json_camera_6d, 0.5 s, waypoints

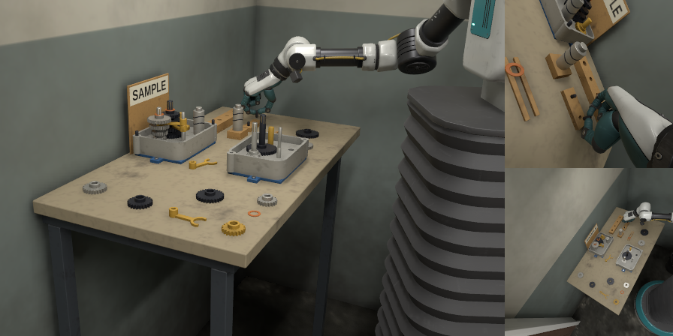R 10 -156 1601, -7 80 59, -99 1 -12, 0, tips 17 36 105, 19 55 108, 7 45 63, -10 42 56, -22 41 51. Base. Camera 1261, 4 -93 -36
{"arm": {"position": [0.010, -0.156, 1.601], "rotation": [0.104, 0.596, -0.796, -0.992, 0.006, -0.125], "gripper": 0.000, "thumb": [0.017, 0.036, 0.105], "index": [0.019, 0.055, 0.108], "middle": [0.007, 0.045, 0.063], "ring": [-0.010, 0.042, 0.056], "little": [-0.022, 0.041, 0.051]}, "base": [0.000, 0.000, 0.000]}

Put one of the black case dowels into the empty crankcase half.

{"arm": {"position": [0.010, -0.158, 1.599], "rotation": [0.103, 0.595, -0.797, -0.992, 0.005, -0.125], "gripper": 0.000, "thumb": [0.018, 0.037, 0.105], "index": [0.019, 0.051, 0.106], "middle": [0.007, 0.044, 0.065], "ring": [-0.010, 0.042, 0.058], "little": [-0.021, 0.041, 0.053]}, "base": [0.000, 0.000, 0.000]}
